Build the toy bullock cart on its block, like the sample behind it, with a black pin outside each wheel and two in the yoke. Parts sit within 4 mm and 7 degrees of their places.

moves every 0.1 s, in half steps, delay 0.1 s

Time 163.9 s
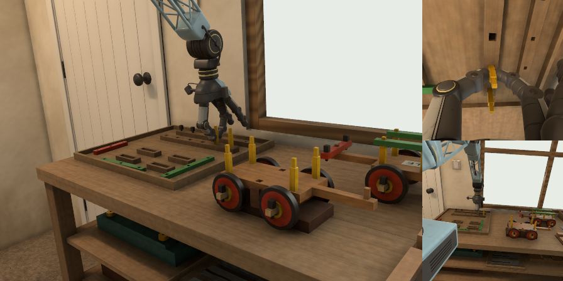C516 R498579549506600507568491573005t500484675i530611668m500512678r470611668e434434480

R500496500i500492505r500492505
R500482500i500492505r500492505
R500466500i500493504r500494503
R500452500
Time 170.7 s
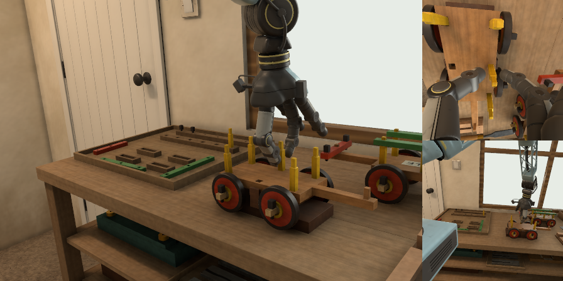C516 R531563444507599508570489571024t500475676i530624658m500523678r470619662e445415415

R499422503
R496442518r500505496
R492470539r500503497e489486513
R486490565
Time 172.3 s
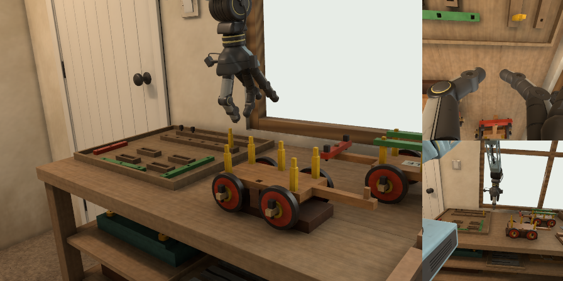C516 R515556513506600507568491572024t500475676i530624657m500523678r470622660e437416455

R478526597
R484526578
R487526560
R491526537
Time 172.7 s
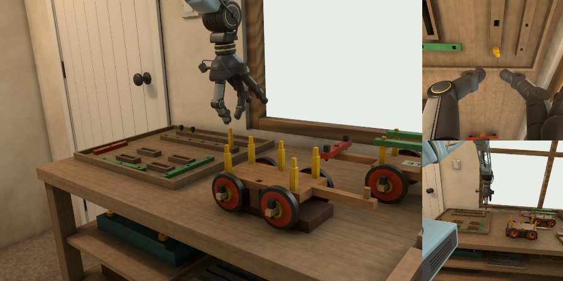C516 R511561533506600506568491573024t500475676i530624657m500523678r470625657e436424468

R494526517
R498516505
hold
hold
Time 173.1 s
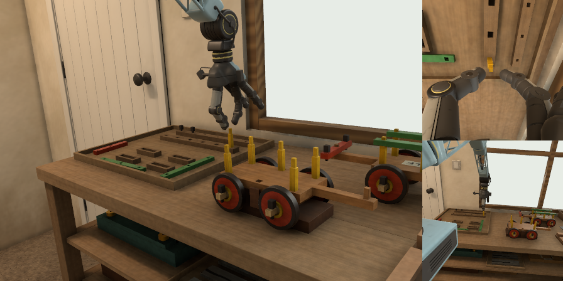C516 R509566539506600506568491573024t500475676i530624657m500523678r470625657e436428472

hold
R501516497
R501532497
R501546497
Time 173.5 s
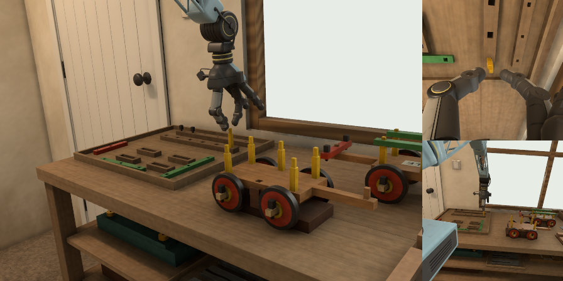C516 R509568539506600507568491573024t500475676i530624657m500523678r470625657e437429472

R502546499
R499540498
R499530498
R500514500
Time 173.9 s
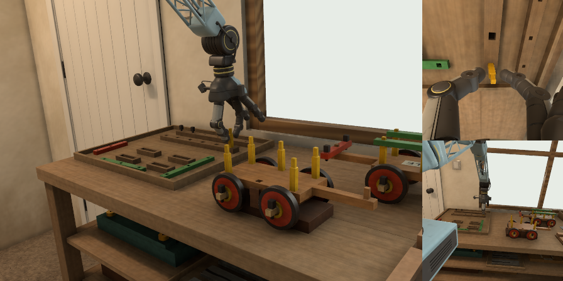C516 R509577538506600507568491573024t500475676i530624657m500523678r470625657e439434474

R500504500
hold
Rt500504500m500496500
Rt500505500m500495500
Rt500505500m500494500
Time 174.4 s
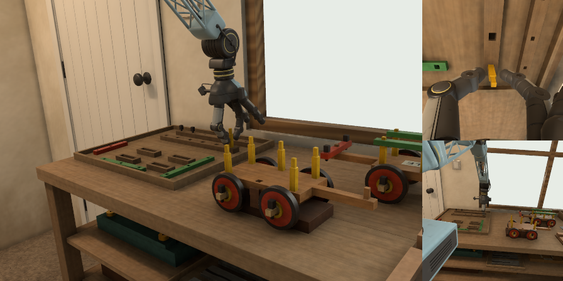C516 R510579538506600507568491573023t500476676i530624657m500522678r470625657e439436474

Rt500505500m500494500
Rt500505500m500494500
Rt500505500m500494500
Rt500501499m500498499
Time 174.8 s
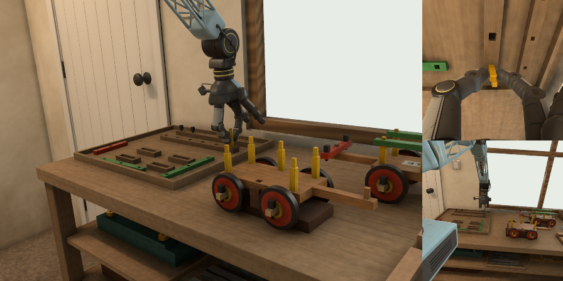C516 R510579538506600507568491573010t500482676i530624657m500515679r470625657e439435474

Rt500510495i500497503m500483492r500496503
Rt500520490i500493506m500469483r500493506
Rt500527486m500460476r500492506
Ri500492506r500492506
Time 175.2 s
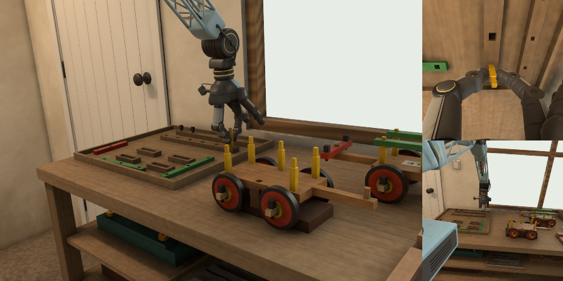C516 R509579538506600507568491573006t500484675i530622660m500513678r470621660e439435474

Ri500492506r500492506
Ri500492506r500492505
Ri500492505r500492505
Ri500492505r500492505
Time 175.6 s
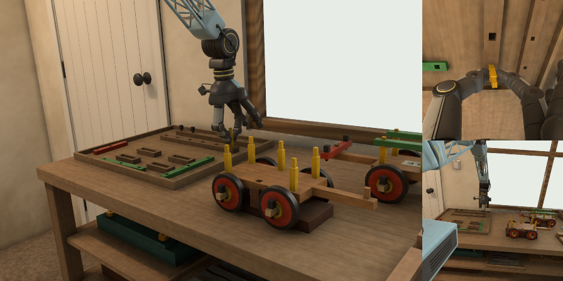C516 R509579538506600507568491573005t500484675i530612667m500513677r470611667e439435474

R500490500i500493504r500492505
R500474500i500493504r500492504
R500456500r500491504
R500446500
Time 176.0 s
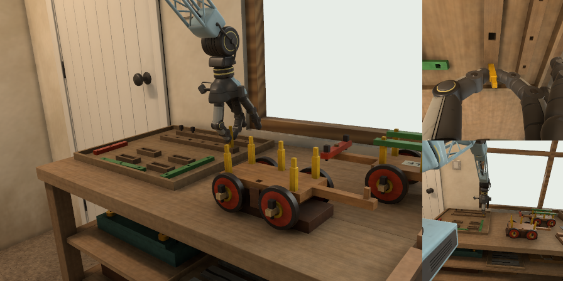C516 R509576538506600507568491573005t500484675i530603673m500513677r470602673e439434474

R500446488i500497501r500496502
R502450467
R504450438i500497501
R507448414i500496501r500499501e496444436
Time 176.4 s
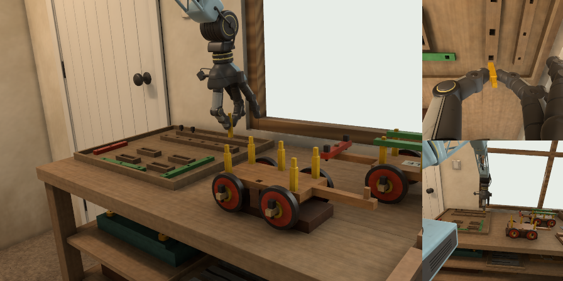C516 R509566535506600507568491573005t500484675i530598675m500513677r470595676e436426470

R508450395e496440422
R508450383500500500500
R508452379500502500500
R509454376
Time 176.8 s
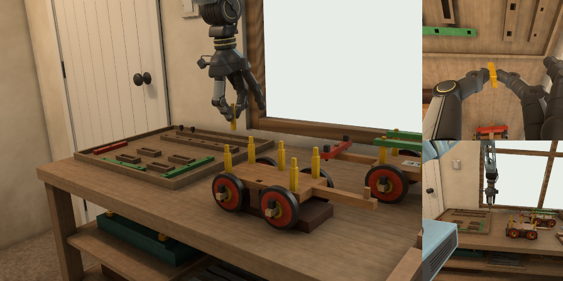C516 R511555515507599507568490573005t500484675i530594676m500513677r470595676e435414456

R511460375
R511462375
R508466374
R510468373500502500500
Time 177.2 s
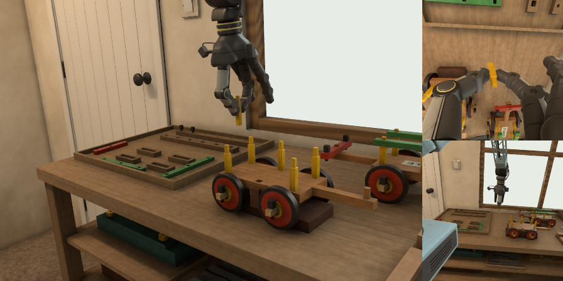C516 R513546489507599507568490572005t500484675i530594676m500513677r470594676e432403439

R510474371
R510480371
R510488369
R509496372
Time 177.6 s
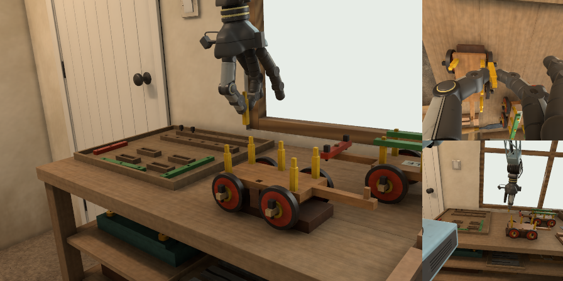C516 R515541462508599508569489572005t500484675i530594676m500513677r470594676e428397424

R508510379
R508528395
R505546419498502501500
R503556448
